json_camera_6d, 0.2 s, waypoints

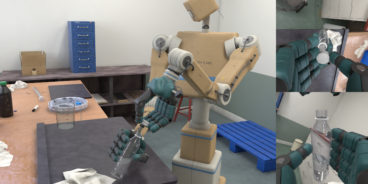R -37 234 1107, -7 2 -100, -87 -48 5, 43, tips 0 -37 180, 43 31 183, 14 31 183, -14 31 183, -43 31 183. L 33 108 1093, -48 88 4, -78 -40 -49, 22, tips 0 30 180, 43 -17 184, 14 -17 184, -14 -17 184, -43 -17 184. Camera 660, 1 -97 -25
{"right": {"position": [-0.037, 0.234, 1.107], "rotation": [0.479, -0.876, -0.057, -0.875, -0.482, 0.051], "gripper": 0.043, "thumb": [0.000, -0.037, 0.180], "index": [0.043, 0.031, 0.183], "middle": [0.014, 0.031, 0.183], "ring": [-0.014, 0.031, 0.183], "little": [-0.043, 0.031, 0.183]}, "left": {"position": [0.033, 0.108, 1.093], "rotation": [0.412, 0.266, -0.871, -0.776, -0.399, -0.489], "gripper": 0.022, "thumb": [0.000, 0.030, 0.180], "index": [0.043, -0.017, 0.184], "middle": [0.014, -0.017, 0.184], "ring": [-0.014, -0.017, 0.184], "little": [-0.043, -0.017, 0.184]}}

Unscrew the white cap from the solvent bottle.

{"right": {"position": [-0.038, 0.234, 1.107], "rotation": [0.480, -0.875, -0.057, -0.874, -0.483, 0.052], "gripper": 0.027, "thumb": [0.000, -0.027, 0.178], "index": [0.043, 0.025, 0.182], "middle": [0.014, 0.025, 0.182], "ring": [-0.014, 0.026, 0.182], "little": [-0.043, 0.026, 0.182]}, "left": {"position": [0.041, 0.093, 1.092], "rotation": [0.408, 0.265, -0.874, -0.780, -0.395, -0.485], "gripper": 0.006, "thumb": [0.000, 0.016, 0.176], "index": [0.043, -0.011, 0.182], "middle": [0.014, -0.011, 0.182], "ring": [-0.014, -0.011, 0.182], "little": [-0.043, -0.011, 0.182]}}
